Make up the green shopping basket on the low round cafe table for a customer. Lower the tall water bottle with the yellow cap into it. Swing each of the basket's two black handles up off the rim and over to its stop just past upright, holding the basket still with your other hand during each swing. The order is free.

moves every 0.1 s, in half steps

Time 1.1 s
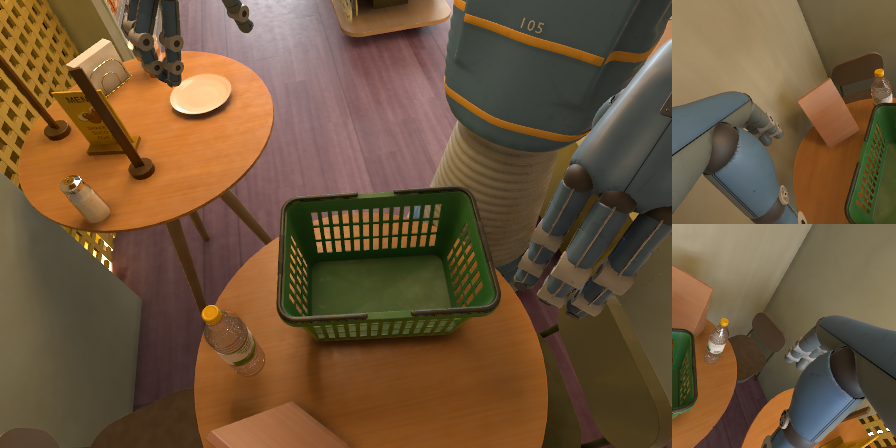C556 R438612420500600500438500422154t526483696i537667699m507668700r478668694e483533554 L567614318500600500562500578153t527517696i537333698m507332700r478331694e690519381

R504496500t500501500i500499500m500499500r500499500 L503498502
R503500495t500509502i500491501m500491500r500491500
R504504483497502498500t500512502i500487501m500488500r500488500
R502514461493506496500t500515501i500487500m500488500r500488500
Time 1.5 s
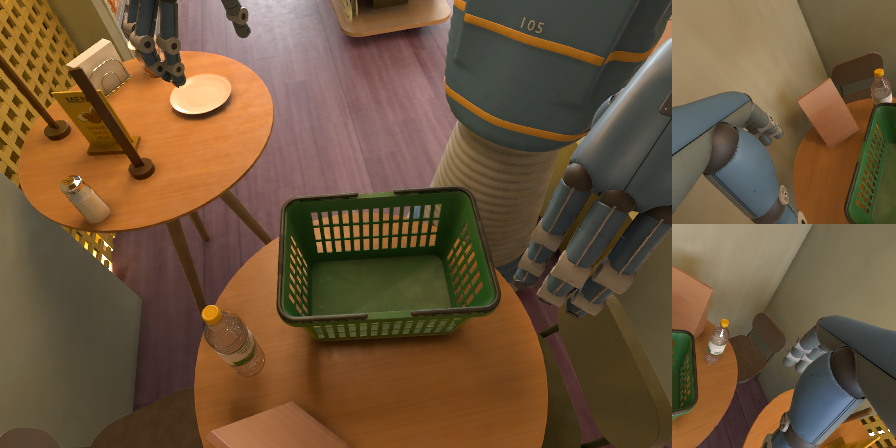C556 R438612419501600500437500422141t527491698i537657700m507659700r478660694e483533553 L567614319500600500562500578153t527517696i537333698m507332700r478331694e690519381

R500524433488508492500t500511500i500488500m500488500r500488500
R498534408485512490500t500509499i500489500m500488500r500488500
R498542392483514489500t500503500i500494500m500495500r500495500e482524395 L506498499
R498548382482516488500t500505500i500497500m500495500r500495500
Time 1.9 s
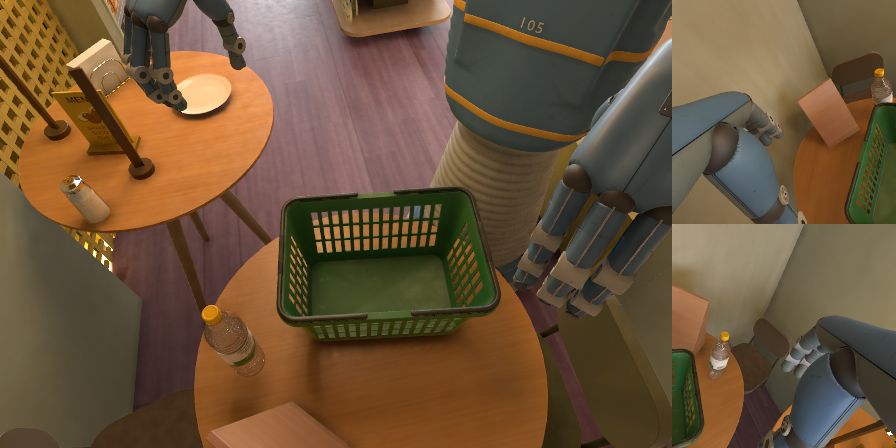C556 R437618405506600493433499426114t527504698i537643700m507646700r478646694e482534541 L567614319500600500562500578153t527517696i537333698m507332700r478331694e690519381

R500548379480516487500i500498500m500499500
R500548379477516488500t500511501i500494501m500497500
R499546380477516488500t500502500i500498500
R499548380476516489500t500509500i500496500m500496500e492548390
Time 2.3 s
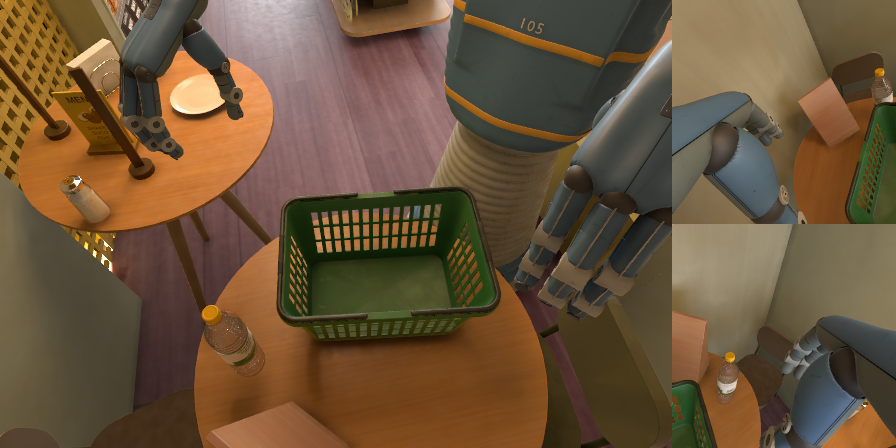C556 R437626384514597483426498432103t527512699i537638700m507643700r478643694e480539525 L567614318500600500562500578153t527517696i537333698m507332700r478331694e690519382

R497548379477516488500t500496499i500504499m500499500
R497550379477516488500i500504500
R497550379477518488500
R497548379476518489500
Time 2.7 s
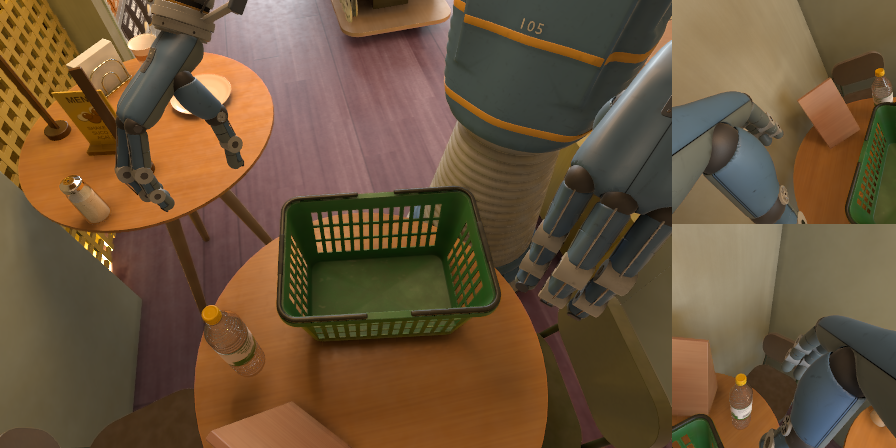C556 R436636360521593470420498440108t527508698i537642700m507642700r478643694e479547508 L567614318500600500562500578153t527517696i537333698m507332700r478331694e690519382

R499548380476518489500e510574385
R499548380476518489500e512584386 L502496504
R499550380476518489500e513596387
R498556382476518489500e520604384
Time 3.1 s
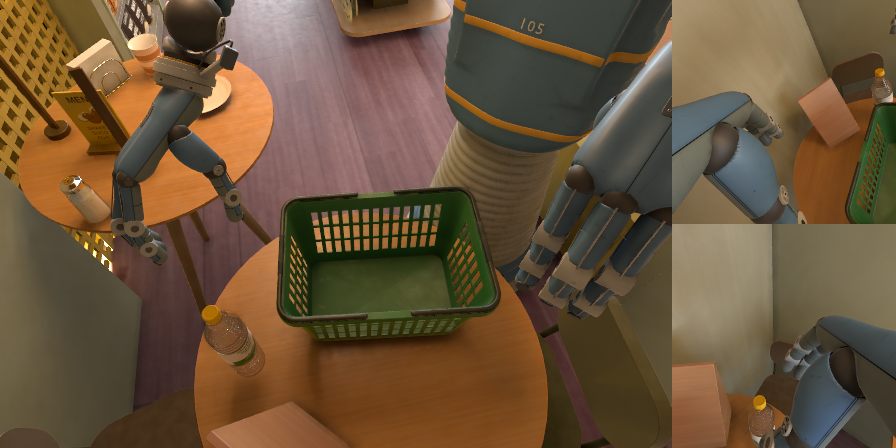C556 R436644339525587457415499448108t527508698i537642700m507642700r478643694e481558491 L567614318500600500562500578153t527517696i537333698m507332700r478331694e690519382

R496564388479518489500
R497576405479518489500
R499586428478518490500
R500582455481514493500
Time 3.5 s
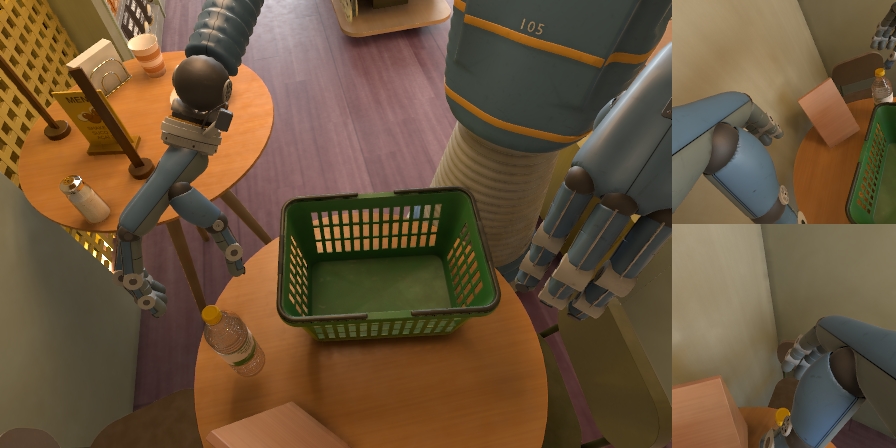C556 R435657322527580447410501456108t527508698i537642700m507642700r478643694e484574476 L567614318500600500562500578153t527517696i537333698m507332700r478331694e690519382

R501564479484512495500
R500536496
R501516506
hold
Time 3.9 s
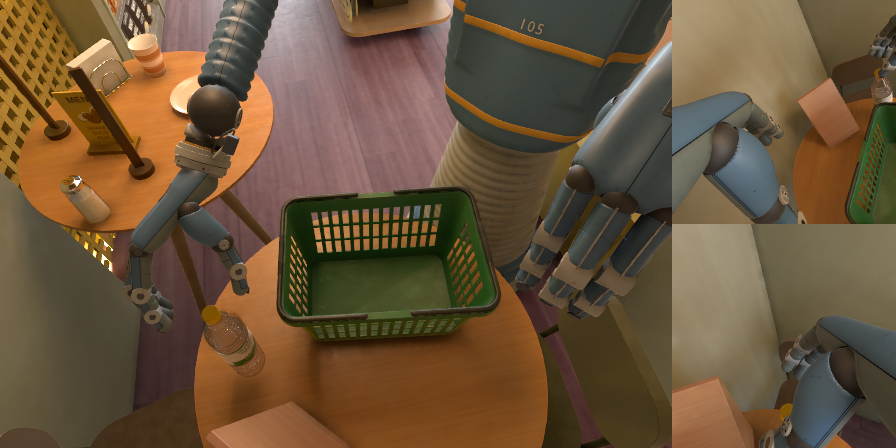C556 R435664320527577442409501459108t527508698i537642700m507642700r478643694e486578472 L567614318500600500562500578153t527517696i537333698m507332700r478331694e691519382

hold
hold
R505498503t500502500m500499500r500499500
R505510503t500505500i500496500m500495500r500495500
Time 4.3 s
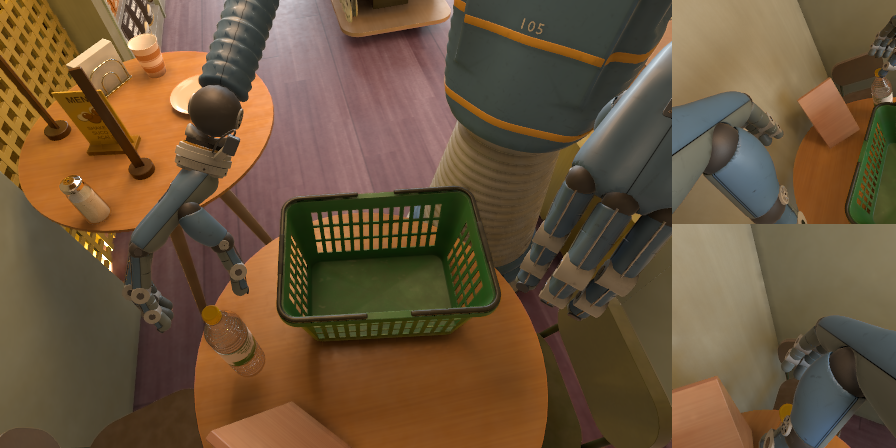C556 R435665320526577442409500459107t527509698i537642700m507641700r478642694e486578472 L567614318500600500562500578153t527517696i537333698m507332700r478331694e690519382

R505526503
R506558506i500496500r500496500
R506588506t500504500i500499500
R506614506t500509500i500496500m500498500
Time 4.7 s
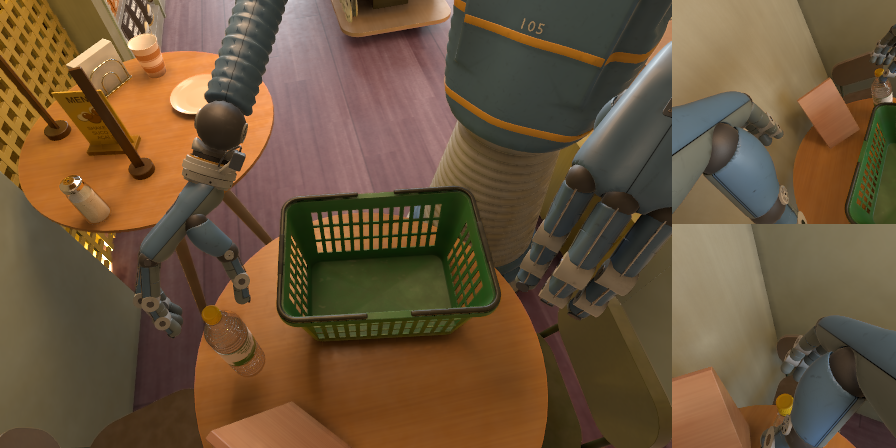C556 R435675320527577442409501459097t527514698i537638700m507637700r478637694e486583470 L567614318500600500562500578153t527517696i537333698m507332700r478331694e690519382

R506626506t499500500i500498500m500499500e503618469
R504616505
R503596507
R505570508t500498500
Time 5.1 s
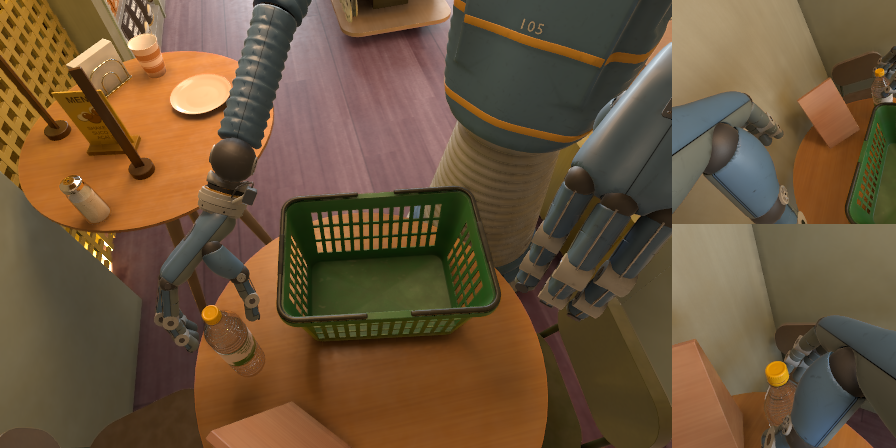C556 R435693320527577442409501459096t526514698i537636700m507636700r478637694e487597467 L567614318500600500562500578153t527517696i537333698m507332700r478331694e690519382

R505548508
R507524507
hold
hold
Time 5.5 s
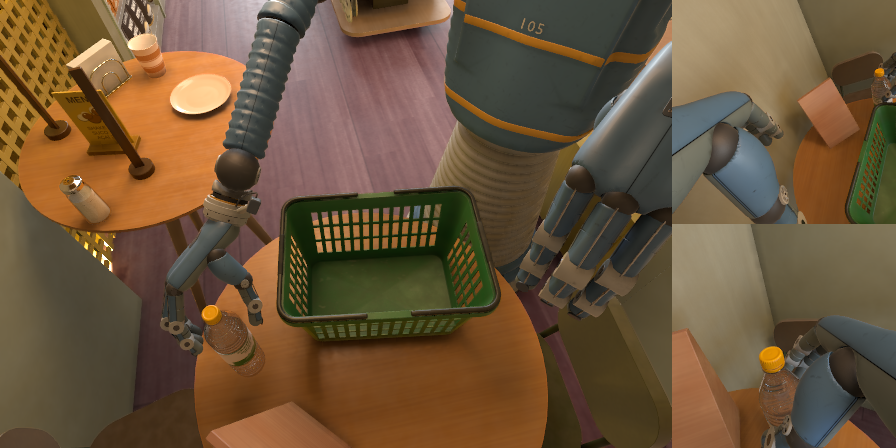C556 R435700320527577442409500459097t526513698i537636700m507636700r478637694e488602465 L567614318500600500562500578153t527517696i537333698m507332700r478331694e690519382

hold
Rt500505500i500496500m500496500r500496500
Rt500506500m500495500r500495500
Ri500495500m500495500r500495500
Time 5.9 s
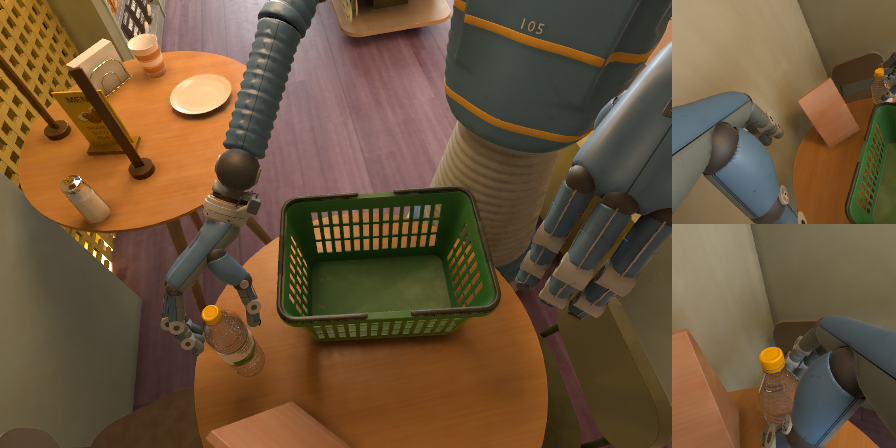C556 R434700320526577442409500459088t526518698i537632700m507632700r478633694e488602465 L567614318500600500562500578153t527517696i537333698m507332700r478331694e690519382

Rt500505500i500495500m500495500r500495500
Rt500504500i500495500m500495500r500495500
Rt500504500i500495500m500495500r500495500
Rt500504500i500495500m500495500r500495500
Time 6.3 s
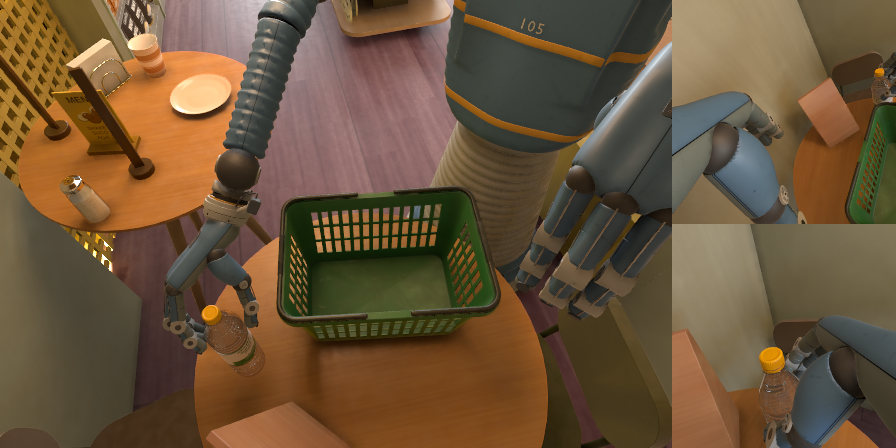C556 R434700320526577442409500459077t527523698i537626700m507626700r478627694e488602465 L567614318500600500562500578153t527517696i537333698m507332700r478331694e690519382

Rt500504500i500495500m500495500r500495500
Rt500504500i500495500m500495500r500495500
Rt500504500i500495500m500495500r500495500
Rt500503500i500498500m500499500r500494500
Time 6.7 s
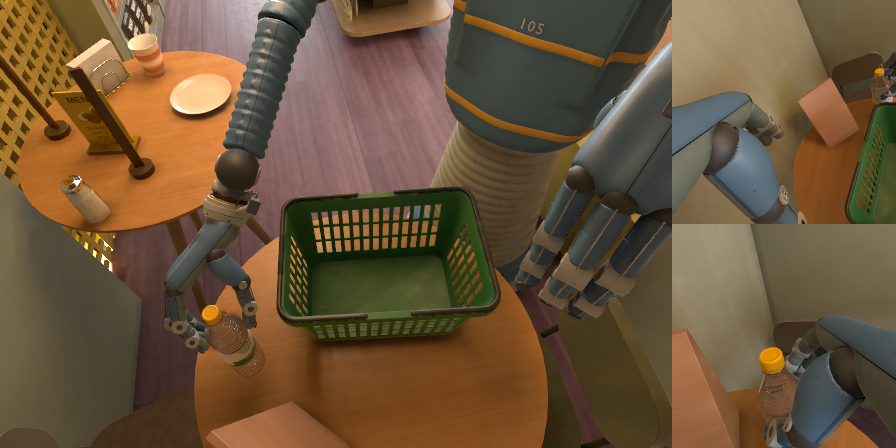C556 R434700320526577442409500459070t527525698i537622700m507621700r478620694e488602465 L567614318500600500562500578153t527517696i537333698m507332700r478331694e690519382

Rt501512499i500494499m500497499
Rt501521497i500489498m500495498
Rt501523497i500487498m500494498
Rt501524496i500485498m500491498r500498500
hold
Rr500498500
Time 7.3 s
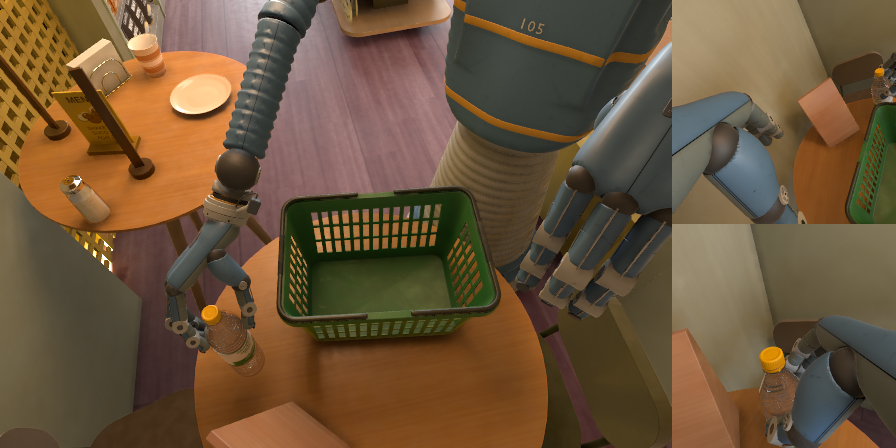C556 R434700320526577442409500459066t526529698i537621700m507621699r478615694e488602465 L567614318500600500562500578153t527517696i537333698m507332700r478331694e690519382

R510482507
R510466507
R508436505499498502500
R507402504497494501500
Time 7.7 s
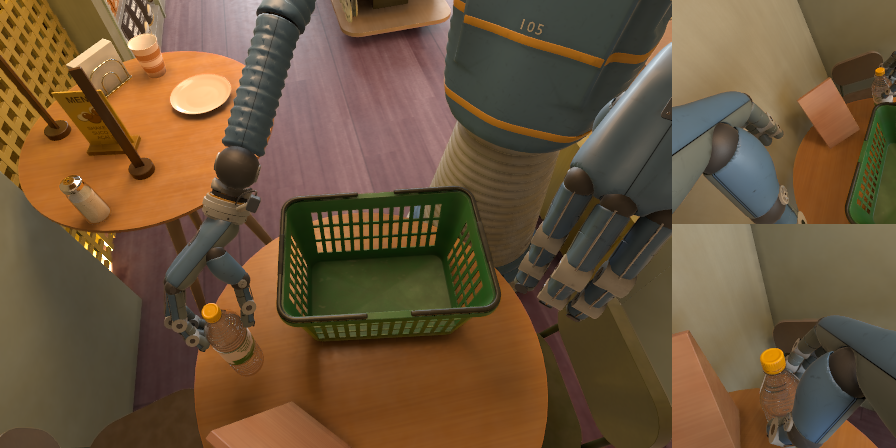C556 R435699320526577442409501459066t524529698i537621700m507621700r478615694e488599465 L567614318500600500562500578153t527517696i537333698m507332700r478331694e690519382

R505366503497492501500
R505346508500490500500t505522496
R507338507500488500500e470478540
R507336504499488502500e473486535
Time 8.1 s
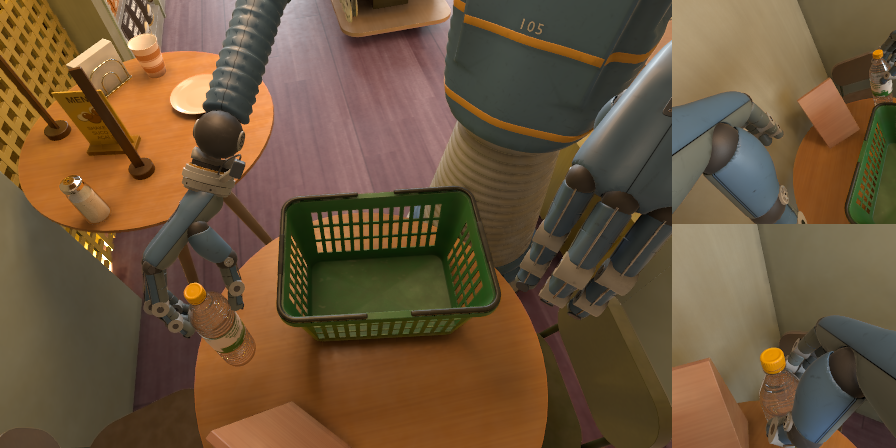C556 R434675320529577444411500455066t525529698i537621700m507621700r478615694e484588471 L567614318500600500562500578153t527517696i537333698m507332700r478331694e691519382

R505340503497488501500e478494526
R503342502498488499500
R506342506497488498500
R515342510497488498500
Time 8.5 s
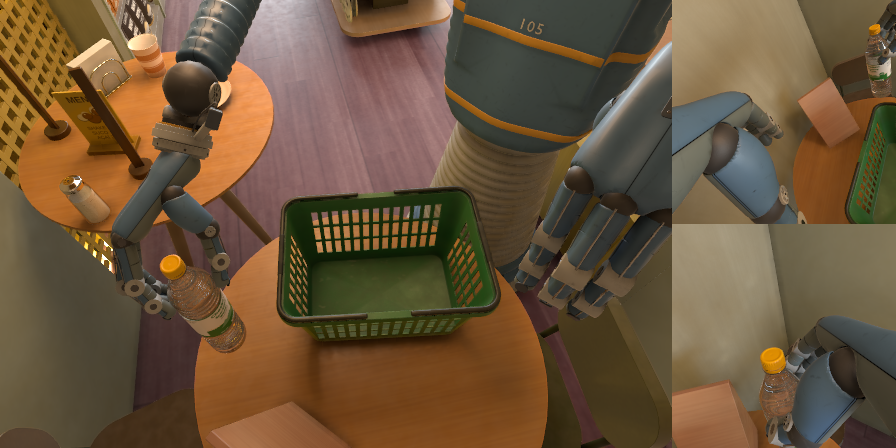C556 R435651320532578446414501449066t525529698i537621700m507621700r478615694e481582477 L567614318500600500562500578153t527517696i537333698m507332700r478331694e691519382

R532350521496488500500
R554360527497488501500
R578384541497488501500e493440541
R598410551498488499500
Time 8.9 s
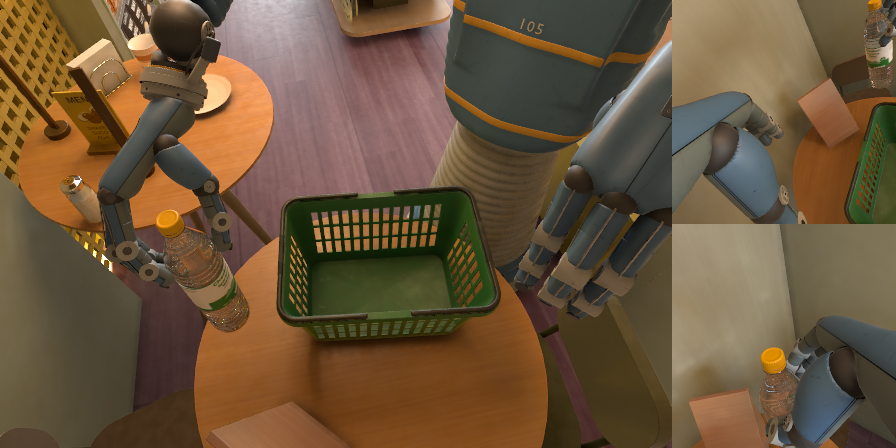C556 R441633324535577446417499445066t525529698i537621700m507621700r478615694e480569485 L567614318500600500562500578153t527517696i537333698m507332700r478331694e691519382

R614442559500488500500
R624464563501486498500
R627478565501486498500t505522496
R628486564504486498500e511448538
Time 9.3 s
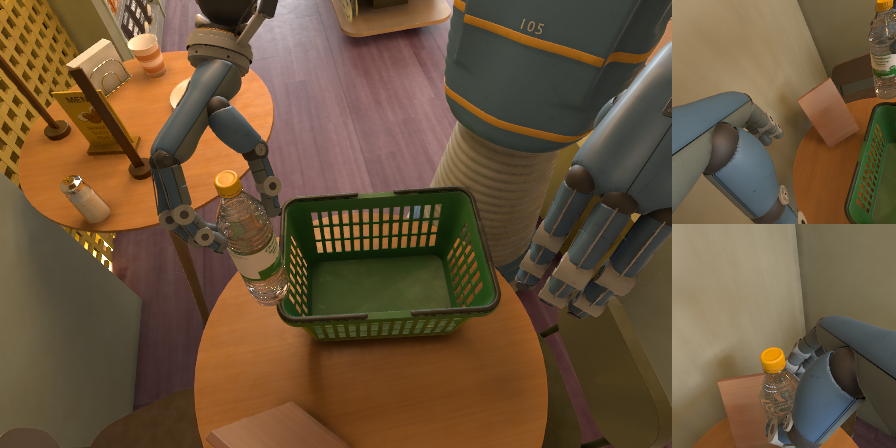C556 R461626333538576448420499440066t526529698i537621700m507621700r478615694e481552497 L567614318500600500562500578153t527517696i537333698m507332700r478331694e691519382

R627490565503486499500e515450531
R628490564503486499500e523450524
R630496565503486499500e533446519
R629500562503486499500e545444508
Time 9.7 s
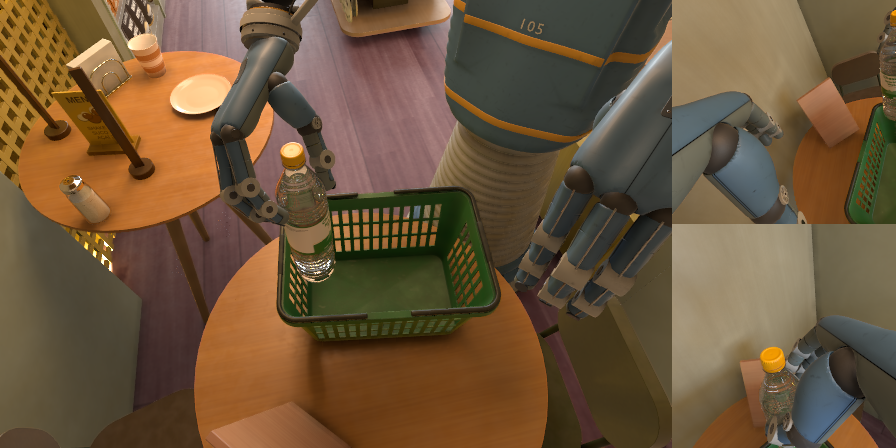C556 R481626344541576450424498435066t526529698i537621700m507620700r478615694e489536503 L567614318500600501562499578153t527517696i537333698m507332700r478331694e690519382

R626516560504488500500e561442490
R621530556506488499500e587440465
R612556551506488499500e607448438
R604578548503488499500e611468417
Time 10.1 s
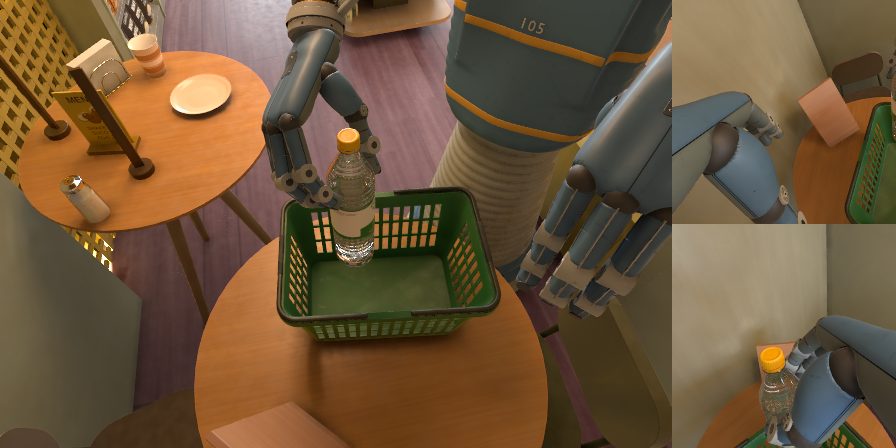C556 R499629353544576453428499431066t527529698i537621700m507620700r478615694e509520500 L568614318500600500562500578153t527517696i537333698m507332700r478331694e690519382

R591606547503486499500e600496400
R569620540503488499500e556530403
R540628526506488499500e509560408 L500496504
R521634519506490499500e478578412
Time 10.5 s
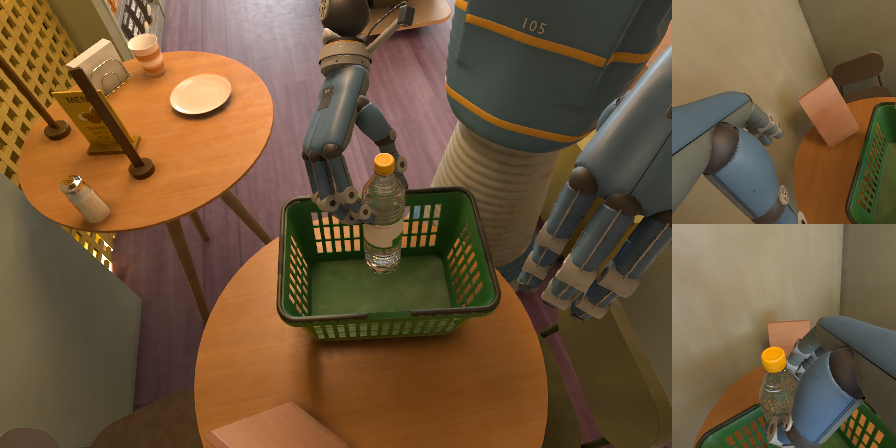C556 R513652359548577457434499425066t527529698i537621700m507620700r478615694e527520483 L568614318500600500562500578153t527517696i537333698m507332700r478331694e690519382

R507632512503490499500e464590415
R502630508501490498500e457598420
R501624506500490500500e458602425
R501616506500492500500e461602432
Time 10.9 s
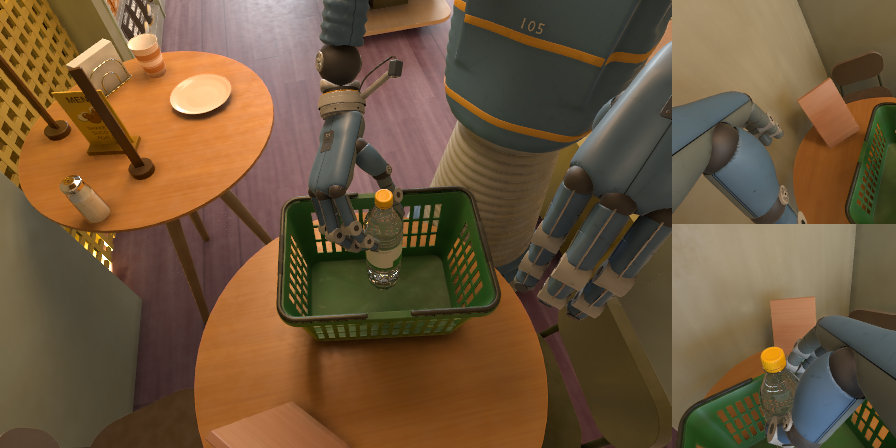C556 R514672360551576460439500421066t527529698i537621700m507620700r478615694e522534470 L567614318500600500562500578153t527517696i537333698m507332700r478331694e690519382

R500588504499494502500 L502496504
R498560506501496503500
R497528505
hold
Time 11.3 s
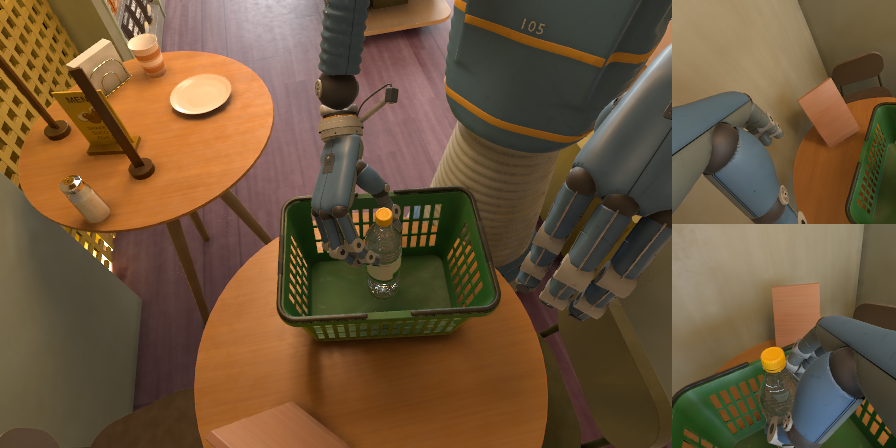C556 R514686360552577462442500419066t527529698i537621700m507620700r478615694e518544464 L567614318500600500562500578153t527517696i537333698m507332700r478331694e690519382

hold
L501496506
hold
hold
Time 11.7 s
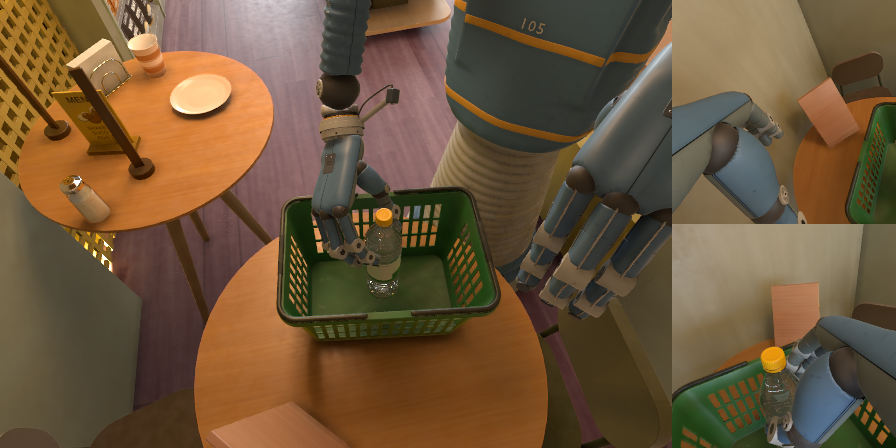C556 R514687360551577462441500419066t527529698i537621700m507620700r478615694e519544463 L568614318500600500562500578153t527517696i537333698m507332700r478331694e690519382

hold
hold
R501490506
R500488507
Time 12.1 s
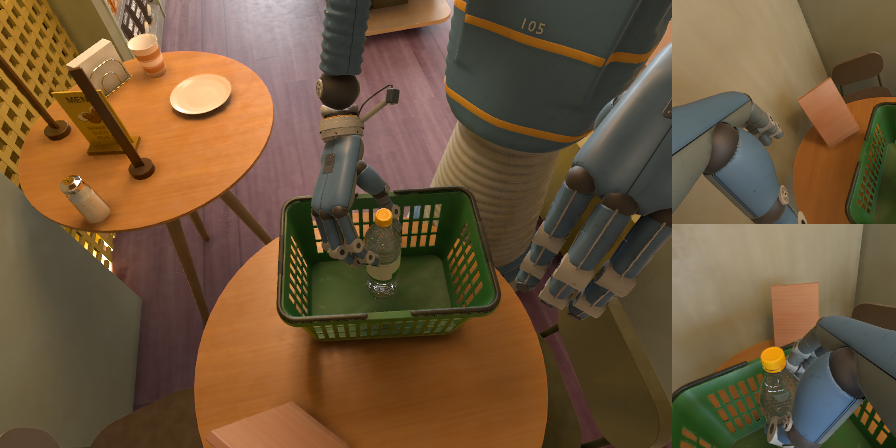C556 R514687360551577462441500419066t527529698i537621700m507620700r478615694e519544463 L567614318500600500562500578153t527517696i537333698m507332700r478331694e690519382

hold
hold
hold
hold
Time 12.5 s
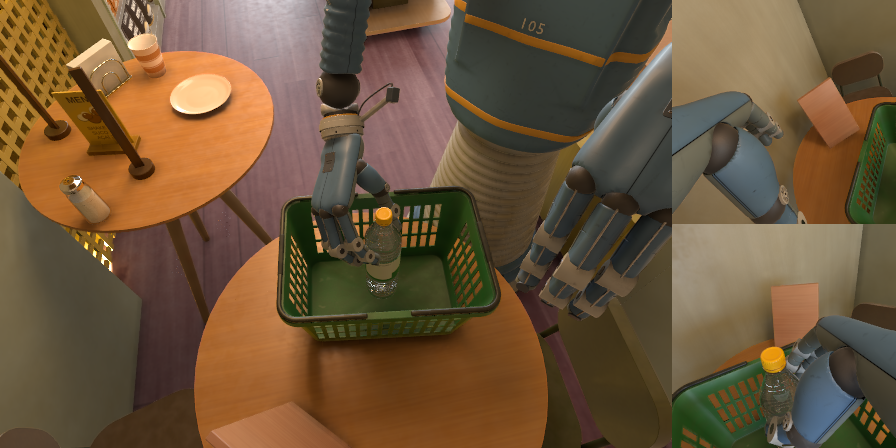C556 R514686360551577462441500419066t527529698i537621700m507620700r478615694e519544463 L568614318500600500562500578153t527517696i537333698m507332700r478331694e690519382

R501502503 Lt500496501i500504501m500504500r500504500
R502512504 Lt500489502i500511501m500512500r500512500
R501532506 Li500512501m500512500r500512500
R500544504498500499500 Lt500494500i500504500m500510500r500510500
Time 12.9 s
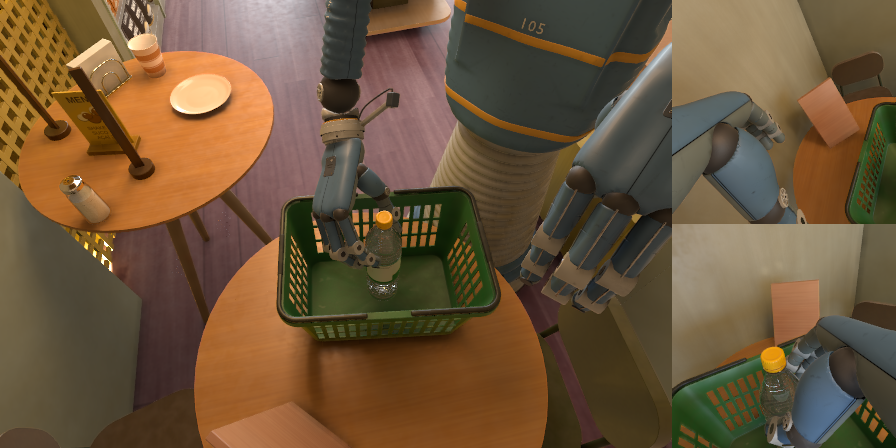C556 R514690360551577463441500419066t527529698i537621700m507620700r478615694e518546462 L568614318500600500562500578136t527507698i537345700m507344699r478344694e690519382

R500546504 Lt500497500i500504500
R500538504 Lt500496500
R500524504 Li500502500m500501500
R498514506 Lt500487502i500505501m500505500
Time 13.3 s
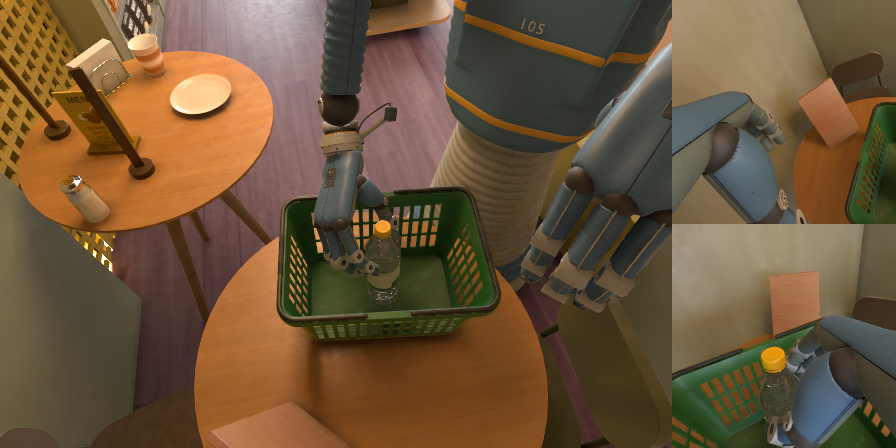C556 R514697360552577462441500419066t527529698i537621700m507620700r478615694e516553459 L567614318500600500562500578129t527503698i537348700m507348700r478347694e690519382

R498506506 Lt500498500i500501500m500501500
R500500504 Lt500492500i500505500m500503500
Lt499506499i500498499m500498500
Lm500498500
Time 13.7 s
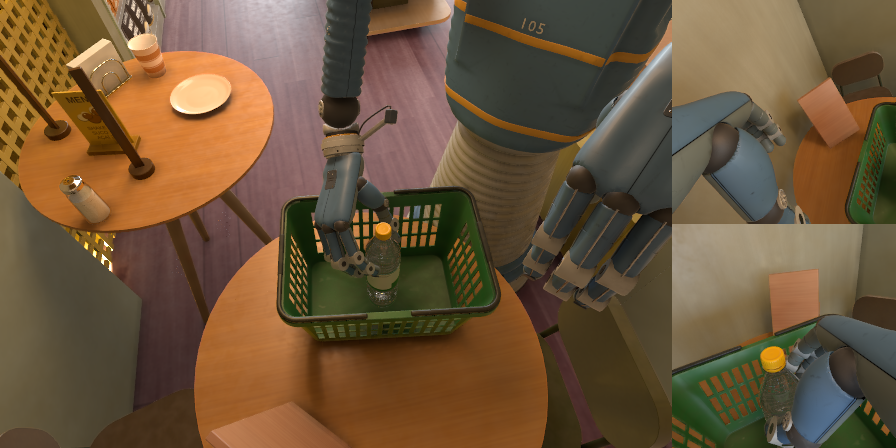C556 R514699360552577462441500419066t527529698i537621700m507620700r478615694e516554458 L568614318500600500562500578122t526499699i537351700m507350700r478347694e690519382

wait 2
Li500499500
hold
L500492507
Rt502522496i499485497
L499492509
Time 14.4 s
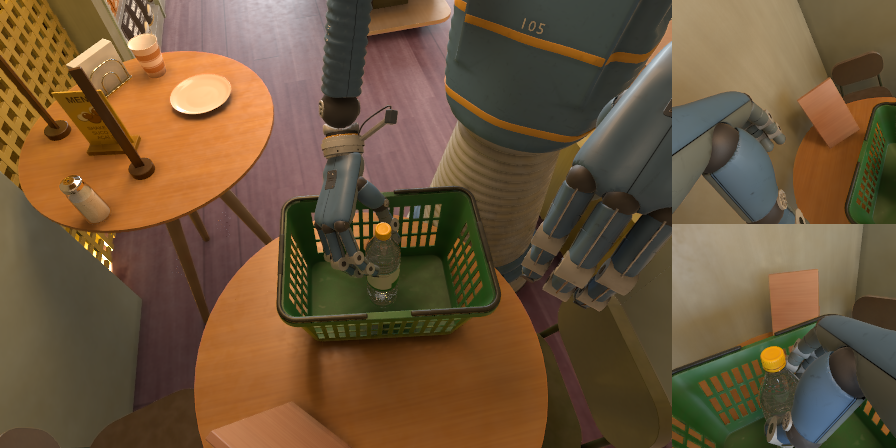C556 R514699360552577462441500419066t527529698i537621700m507620699r478615694e516554458 L568614318500600500562500578128t526502698i537348700m507348700r478347694e690519382

hold
hold
hold
L501496503
R501498503t501517498i500489499m501494499 Lt500498500i500505500m500504500r500504500
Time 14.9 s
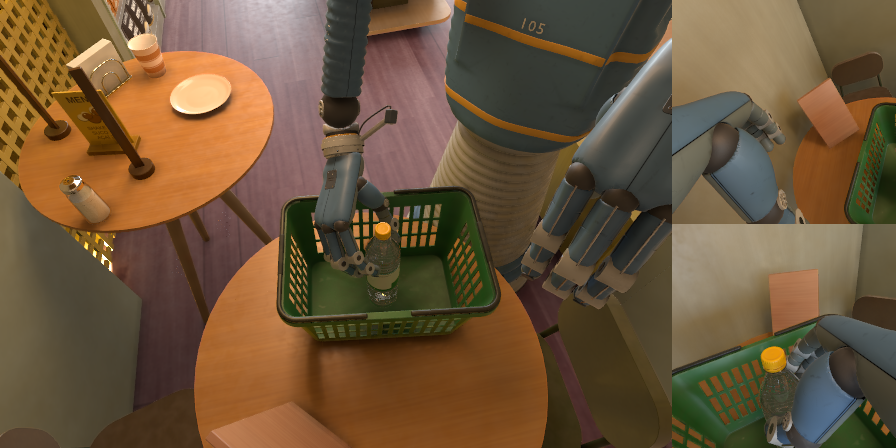C556 R514699360552577462441500419066t527529698i536621700m507620699r478615694e516554458 L567614319500600500562500578128t526502698i537348700m507349700r478347694e690519382

Rt500506500i500496500m500498500 Lt500490500i500513500m500512500r500512500
Rt500499500i500501500m500501500r500501500 Li500513500m500512500r500512500
Rt500498500i500502500m500502500r500503500 Lt500491499i500512500m500512500r500512500
Rt500498500i500503500m500503500r500504500 Lt500491499i500512500m500512500r500512500
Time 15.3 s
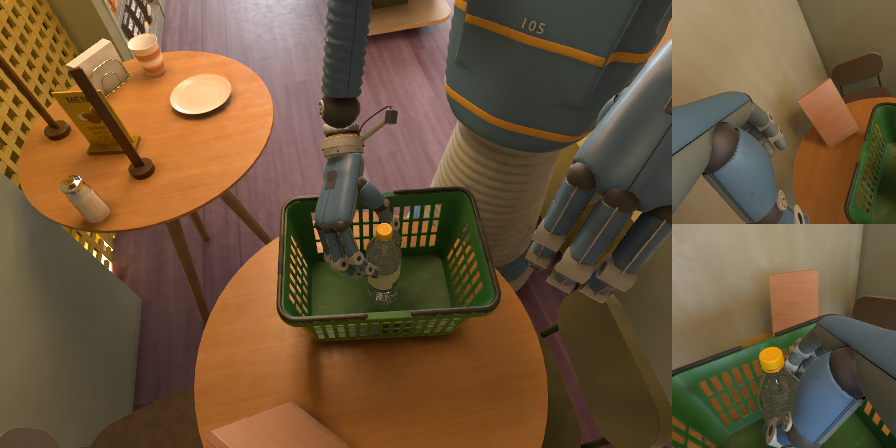C556 R514699360552577462441500419070t527526698i537623700m507622700r478616694e516554458 L568614319500600500562500578103t526492698i537363700m507362700r478361694e690519382

Rt500497500i500504500m500504500r500505500 Lt500490500i500512500m500512500r500512500
Rt500489500i500511500m500511500r500517500 Lt500489500i500512500m500512500r500512500
Rt499483500i500514500m500515500r500519500 Lt500489500i500512500m500512500r500512500
Rt499488500r500516500 Lt500490500i500512500m500512500r500512500
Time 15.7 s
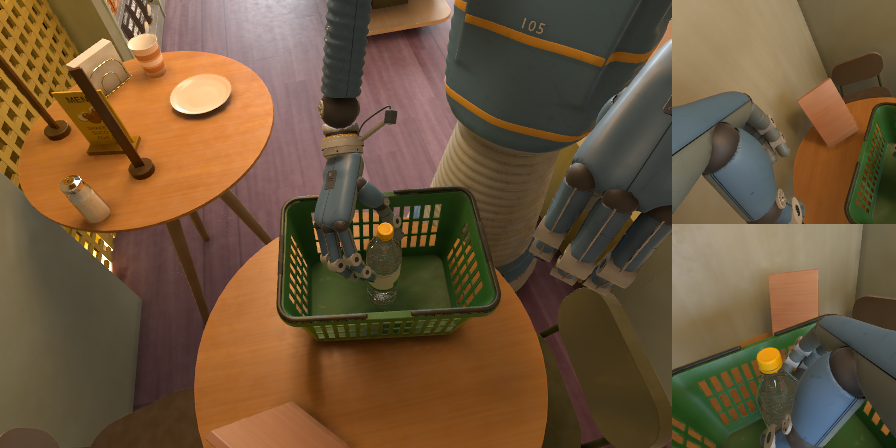C556 R514699360552577462441500419099t526511698i537636700m507636700r478635694e516554458 L567614319500600500562500578069t526476698i537382700m507380700r478379694e690519382

Rt500496500 Lt500490500i500512500m500512500r500512500
Lt500490500i500512500m500512500r500512500
Lt500490500i500505500m500505500r500510500
Lt500490500i500505500m500505500r500505500
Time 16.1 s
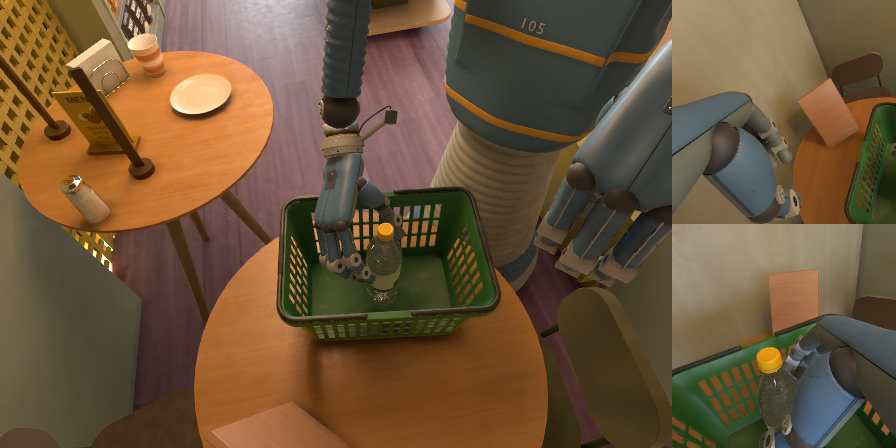C556 R514699360552577462441500419102t527510698i537638700m507639700r478640694e516554458 L568614319500600500562500578045t526464698i537393700m507392700r478394694e690519382

Lt500489500m500504500r500503500
L500496504t500498499m500502499
Lt501488497i500509498m500505498
Lt500499500i500501500m500501500
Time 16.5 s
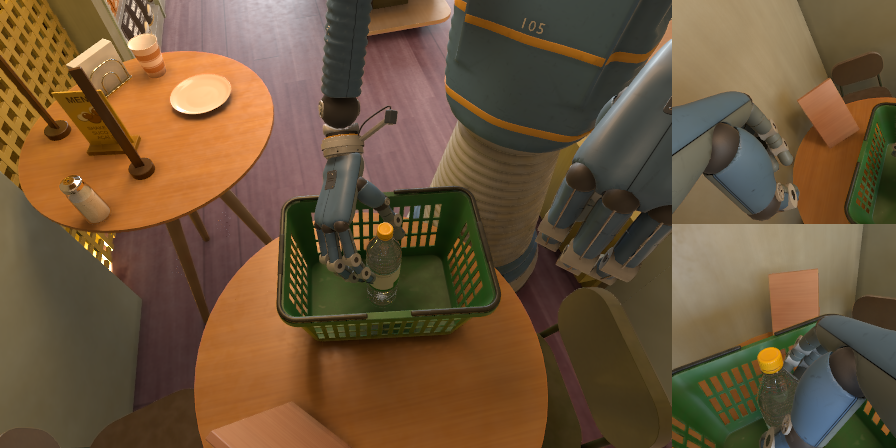C556 R514699360552577462441500419102t527510698i537638700m507639700r478640694e516554458 L567614319500600500562500578028t527453696i537401699m507398698r478396694e690519382

Lt501489498i500505498m500503499
Lt500503502i500495501m500498501
Lt500497500i500501500m500501500
Lt501490498i500505499m500503500
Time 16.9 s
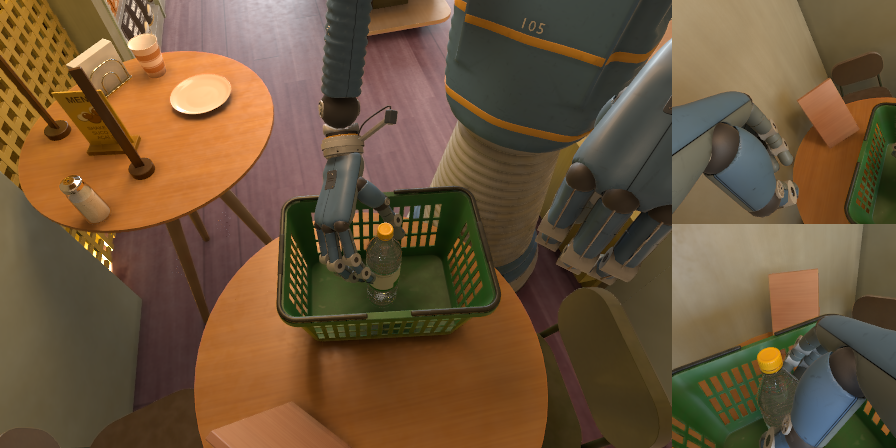C556 R514699360552577462441500419102t527510698i537638700m507639700r478640694e516554458 L567614319500600500562500578028t527452697i537399699m507397699r478396694e690519382

Lt500502501i500498501m500499501
hold
Lt499508502
Li500498500
R502494504
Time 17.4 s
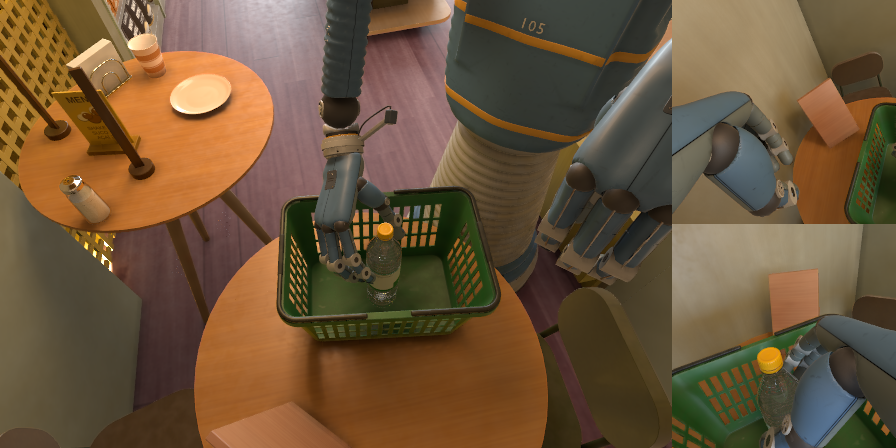C556 R514699360552577462441500419102t527510698i537638700m507639700r478640694e516554458 L567614319500600500562500578031t527454698i537397700m507397700r478396694e690519382

hold
R501482503
R501468503e500488507
R501436503e503464521
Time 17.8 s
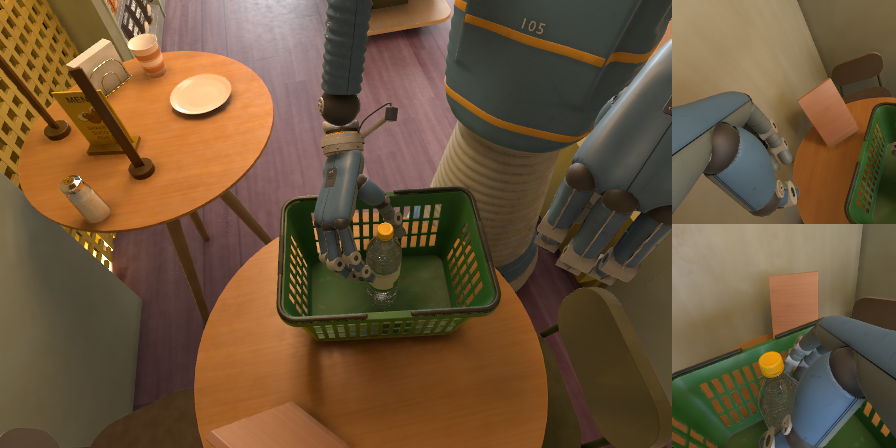C556 R514697360552577462441499419102t527510698i537638700m507639700r478640694e517553459 L567614319500600500562500578031t527454698i537396700m507397700r478396694e690519382

R501406506502502501500e512440534 L501498506
R504386505508508503500e539414539 L501504513500504500500
R503376502515518507500e572400539 L501516524500508500500
R502380501521526511500e596400536 L502538544499518502500
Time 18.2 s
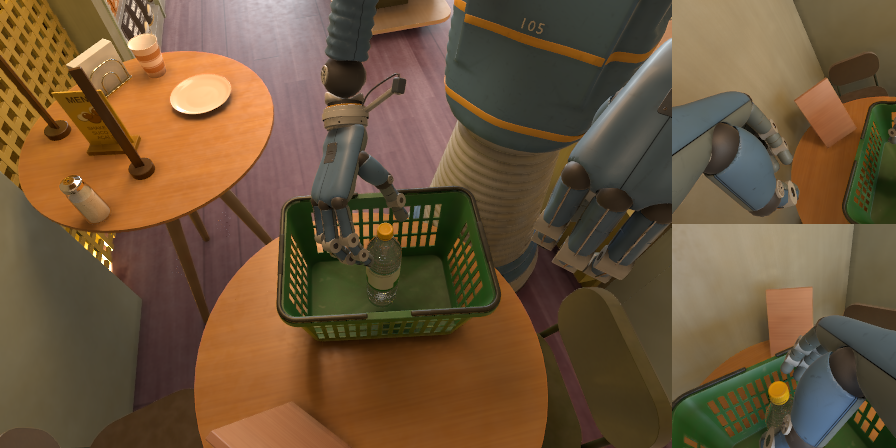C556 R513678360547580462436502423102t527510698i537638700m507639700r478640694e524538465 L567615321500600500564499576031t527454698i537396700m507397700r478396694e691519382

R489388498525532514500e596412536 L503560562499526502500
R462414499526536515500 L504578579499534502500
R431442496528536516500 L502588589500538500500
R407470497529536514500 L501594594500540500500e511538462
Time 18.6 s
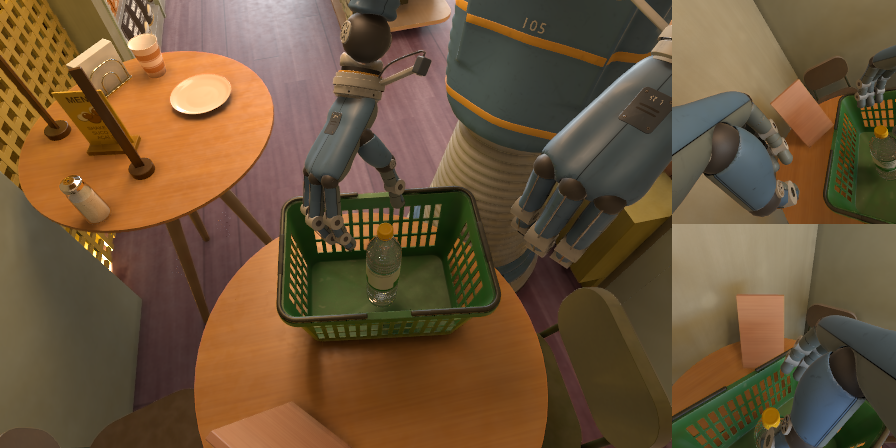C556 R506666360532589467421507439102t527510698i537638700m507639700r478640694e541525470 L569629333500600499578501563031t527454698i537396700m507396700r478396694e694521380

R393486495526536515500 L500596595503540499500e509542456
R393492495526536515500 L502596596503540499500e506546454
R397494493525536516500 L505596596503542499500e499546454
R400492493525536516500 L507598593502542501500e491548451
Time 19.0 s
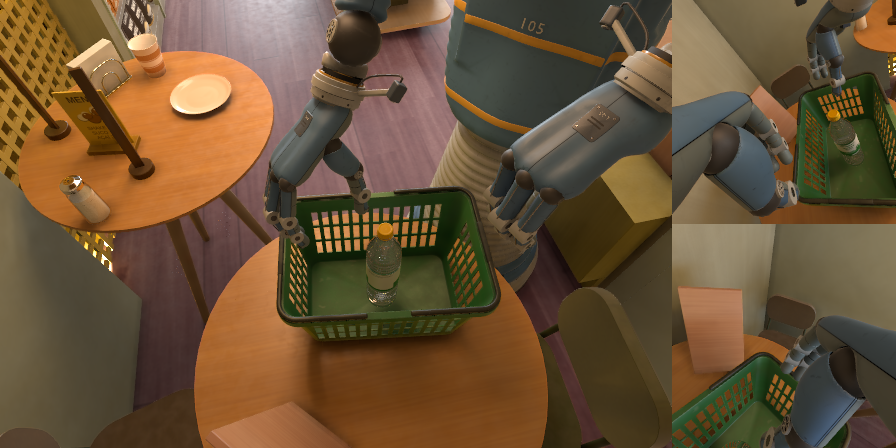C556 R489665359522595476410509457102t527510698i537638700m507639700r478640694e538527468 L568643346500600499589500546031t527454698i537396700m507396700r478396694e696526375

R400494493524536518500 L504604586502542501500e480554446
R398500492524536518500 L500610574502540501500e467562441
R401512491524536518500 L494618561503540499500
R413530491524536518500e477606425 L492618542503538499500
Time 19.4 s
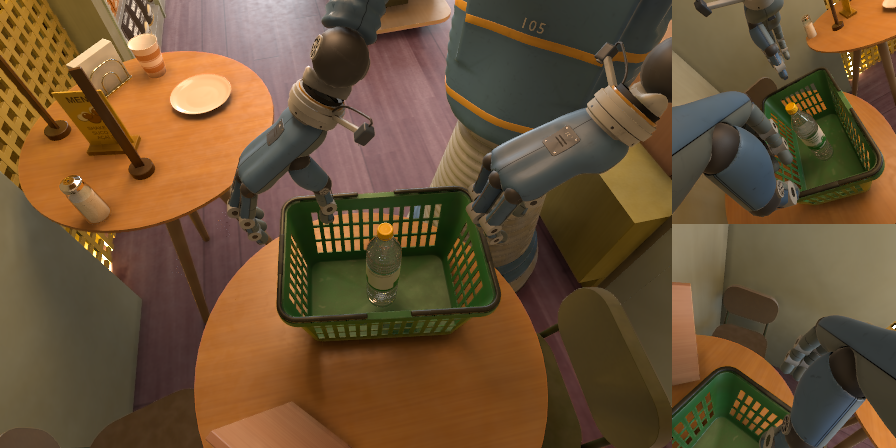C556 R470666358508599490402506481102t527510698i537638700m507639700r478640694e537536460 L569664359500600499598500520031t527454698i537396700m507396700r478396694e692533368

R429544492522532517500e472616429 L489612528502536501500
R454548497517524514500e476604442 L492586516502526501500
R478540500512516510500e486584455 L495560508501518503500
R496522502e492554471 L498528506
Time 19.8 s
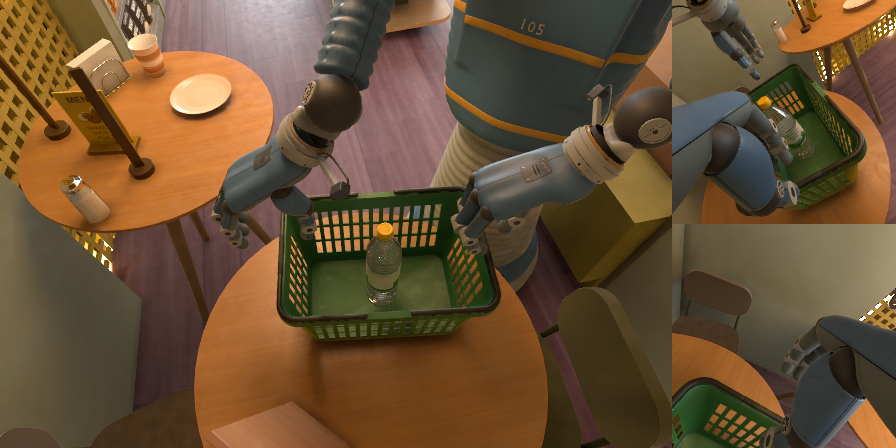C556 R461674357501600500400501496102t527510698i537638700m507639700r478640694e534551452 L567678361501600500600499504031t527454698i537396700m507396700r478396694e686543360

Re493536481 L500510507501504503500
R501500506
hold
hold
